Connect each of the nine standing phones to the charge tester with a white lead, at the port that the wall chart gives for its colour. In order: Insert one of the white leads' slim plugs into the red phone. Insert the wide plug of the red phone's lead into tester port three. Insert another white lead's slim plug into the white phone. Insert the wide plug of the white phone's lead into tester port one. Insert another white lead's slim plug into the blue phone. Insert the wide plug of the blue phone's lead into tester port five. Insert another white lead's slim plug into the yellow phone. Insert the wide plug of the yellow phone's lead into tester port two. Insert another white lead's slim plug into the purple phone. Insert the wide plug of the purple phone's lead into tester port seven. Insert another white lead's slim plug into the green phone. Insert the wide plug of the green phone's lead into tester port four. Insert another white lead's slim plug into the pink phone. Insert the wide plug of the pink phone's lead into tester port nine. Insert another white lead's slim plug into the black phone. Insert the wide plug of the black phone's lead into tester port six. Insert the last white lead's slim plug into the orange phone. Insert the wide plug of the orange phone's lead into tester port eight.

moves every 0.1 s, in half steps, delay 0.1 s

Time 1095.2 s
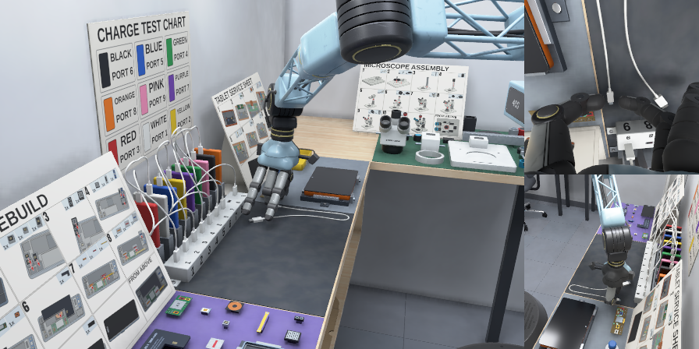C521 R510641559493600498460495409021t500477658i530623658m500521660r470625657e546517464

R500518500i500502498
R500512500
R500506500
hold
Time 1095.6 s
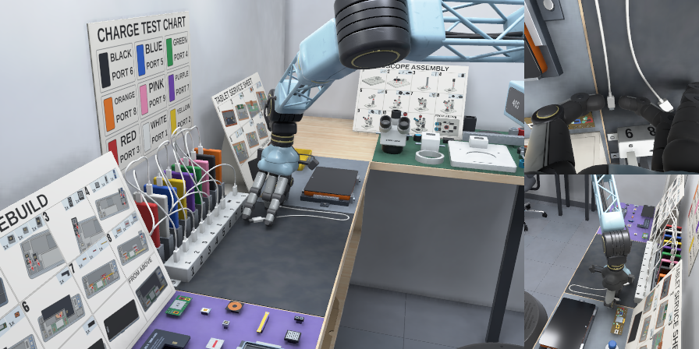C521 R510644559493600498460495409021t500477657i530623659m500521660r470625657e546520465

R500502500t500499501
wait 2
Rt500503501i500502498m500496500
R500504500t500504501m500495500
Rm500495500
Rt500504501m500495500
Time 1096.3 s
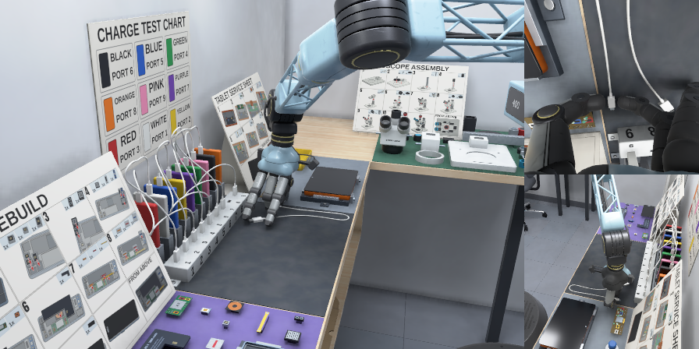C521 R510644560493600498460495409017t500479657i530622659m500519660r470625657e546520465

Rt500503500m500495500
Rt500503500m500495500
Rt500504500m500495500
Rt500504500m500495500
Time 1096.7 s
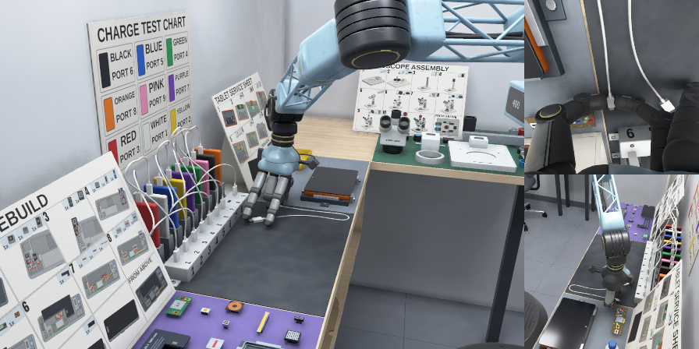C521 R510644560493600498460495409009t500481658i530622659m500513660r470625657e546520465

Rt500500499m500498499r500499501
Rt500501499i500500499m500496497r500496503
Rt500502498i500498502r500493506
Rt500504499i500496503m500495497r500493506
Ri500497502r500492506
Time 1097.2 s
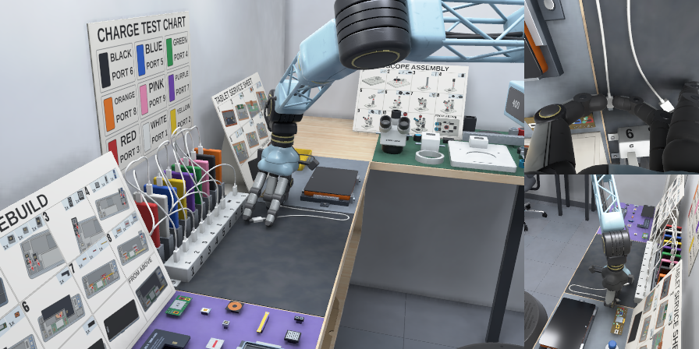C521 R510644560493600498460495409007t500481657i530619662m500511660r470621660e546520465

Rr500492506
hold
Ri500501500m500496498r500494504
hold
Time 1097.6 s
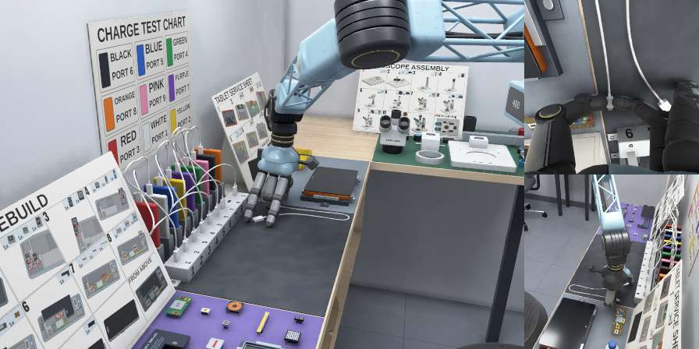C521 R510644559493600497460495409006t500481657i530614666m500511660r470614666e546520465

hold
Rt500503499i500499501r500496502
Ri500497502
R500500500
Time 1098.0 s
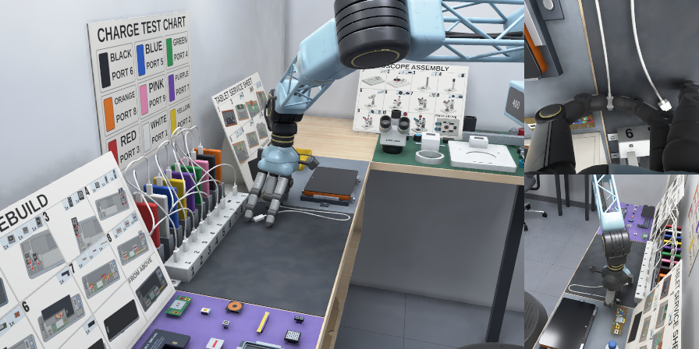C521 R510644559493600497460495409006t500482657i530616665m500511660r470611667e546520465

R500494500i500499501
R500488500i500497502
R500484500
R500482500t500504499i500499501m500495498r500497502
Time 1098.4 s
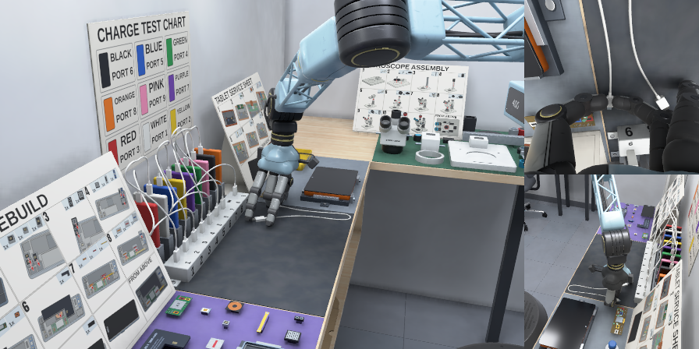C521 R510643559493600497460495409005t500482657i530614666m500511660r470608669e546519465

R500480500t500504498i500496502m500494497r500495503
R500478500t500505498i500495503m500493497r500494504
R500478500i500496503m500492497r500493504e503490494
R500482500i500493504r500493504e502498495
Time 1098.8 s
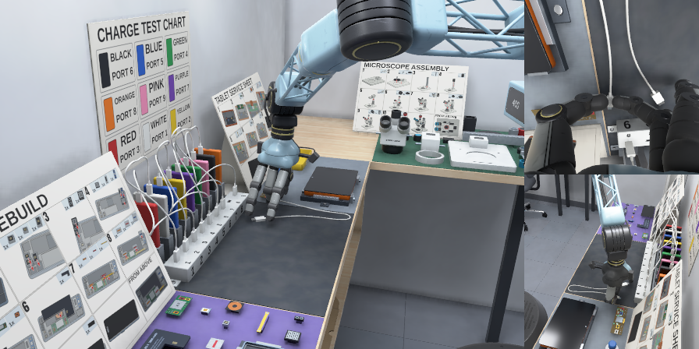C521 R510639559493600498460495409005t500483658i530609669m500511660r470604671e547516464

Ri500494503m500492496r500493503e501500497
Ri500498501
Ri500497502
Ri500495502r500499501
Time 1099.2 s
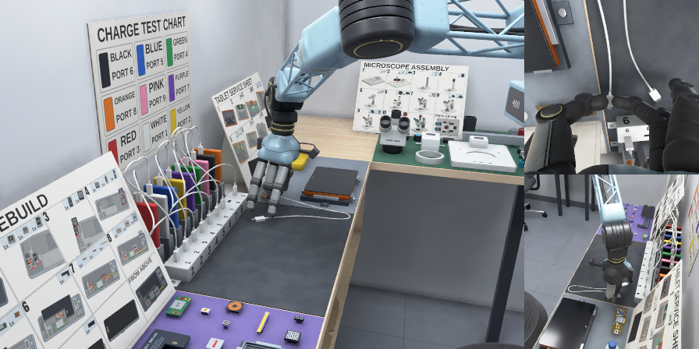C521 R510637559493600497460495409004t500482658i530603673m500510661r470596675e547515463

Ri500496502
hold
Ri500497501
hold
R497494495500500509500
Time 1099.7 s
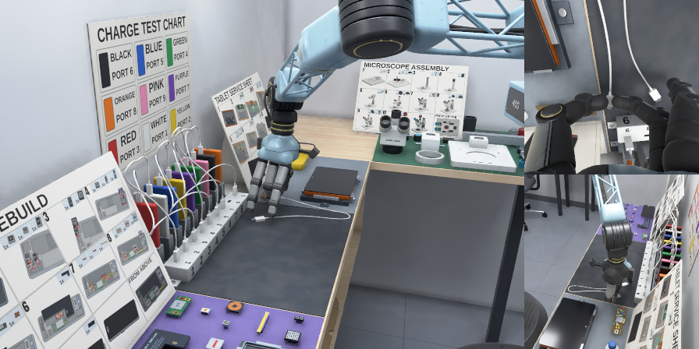C521 R510637559493600497460495409004t500482658i530599675m500510661r470595676e547515463

R491482484502496524500i500498501r500499500
R481476470503494533500
R471480457502494536500
R462490453502494536500e516486463
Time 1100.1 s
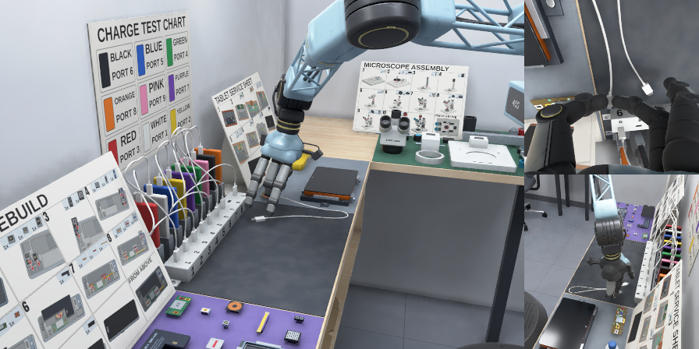C521 R507634556479598498463490408004t500483658i530595676m500510661r470594676e549509460

R456494454504494535500e515504462
R454500459504492535500
R455504470503492537500
R466506496502494531500
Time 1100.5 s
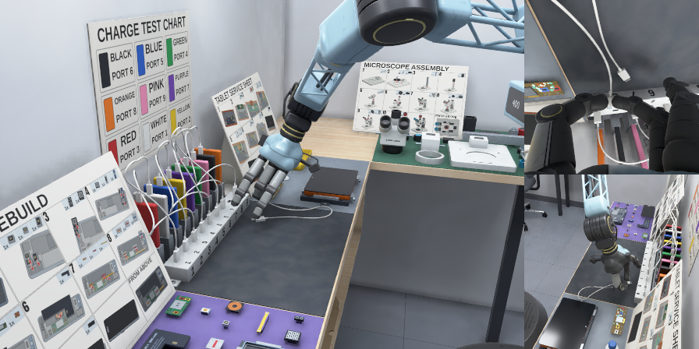C521 R498632546455589498471484406004t500483658i530595676m500510661r470594676e552508453

R483506523
R496504537
R500502537e488514527
R501508522e492520518
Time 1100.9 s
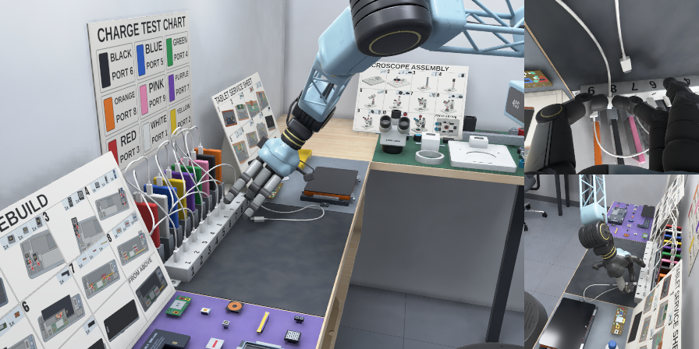C521 R493633549444583498476481405004t500483658i530595676m500510661r470594676e550513456

R500524509
R499526503
hold
R502502499501500502500
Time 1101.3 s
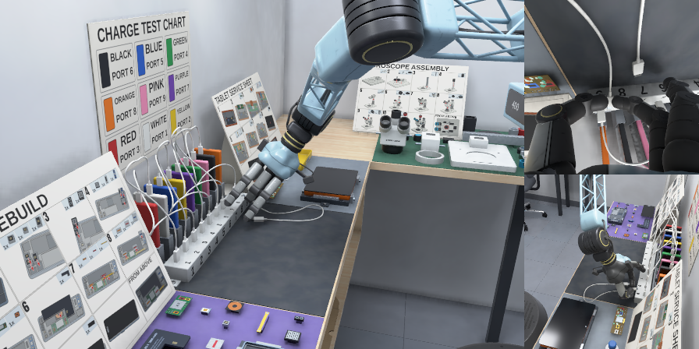C521 R493637552444582498476481405004t500483658i530595676m500510661r470594676e548517458

hold
hold
R498500501
hold
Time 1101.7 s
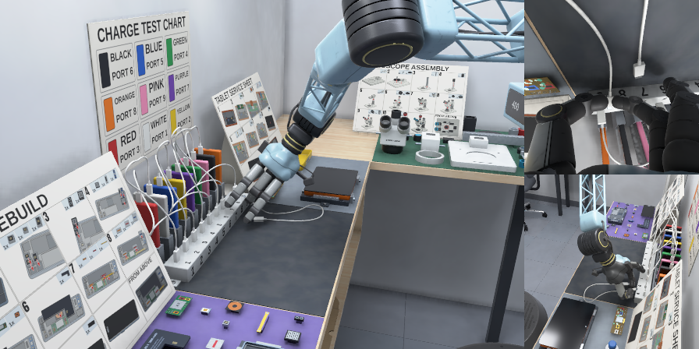C521 R493637552443582498476481405004t500483658i530595676m500510661r470594676e549517458

hold
R499504503
R498508504
R498508501
